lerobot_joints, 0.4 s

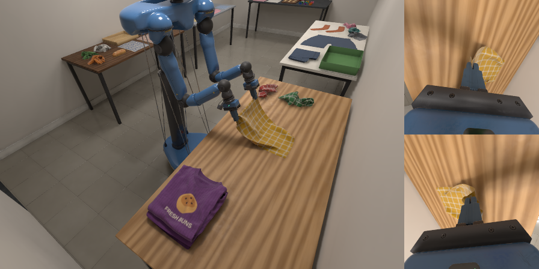R joints -11 10 118 -5 -103 -81, 543 -148 981, 42 0 -91, -91 1 -42, 2. L joints -12 11 117 -5 -102 -80, 546 134 980, 42 -1 -91, 91 0 42, 3. Torso joints 707. Base. Camera 954 -1084 1798, -43 59 -68, 83 56 -4
{"right_j1.pos": -10.6, "right_j2.pos": 9.9, "right_j3.pos": 117.7, "right_j4.pos": -4.9, "right_j5.pos": -102.8, "right_j6.pos": -81.2, "right_grip.pos": 2, "left_j1.pos": -12.3, "left_j2.pos": 10.6, "left_j3.pos": 116.6, "left_j4.pos": -4.9, "left_j5.pos": -102.5, "left_j6.pos": -80.2, "left_grip.pos": 3, "t1.pos": 706.7, "forward.pos": 0.0, "left.pos": 0.0, "turn_left.pos": 0.0}

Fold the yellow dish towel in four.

{"right_j1.pos": -10.5, "right_j2.pos": 10.1, "right_j3.pos": 117.3, "right_j4.pos": -4.8, "right_j5.pos": -102.7, "right_j6.pos": -81.2, "right_grip.pos": 0, "left_j1.pos": -12.2, "left_j2.pos": 10.8, "left_j3.pos": 116.2, "left_j4.pos": -4.9, "left_j5.pos": -102.4, "left_j6.pos": -80.2, "left_grip.pos": 0, "t1.pos": 706.7, "forward.pos": -120.9, "left.pos": 0.1, "turn_left.pos": -0.1}
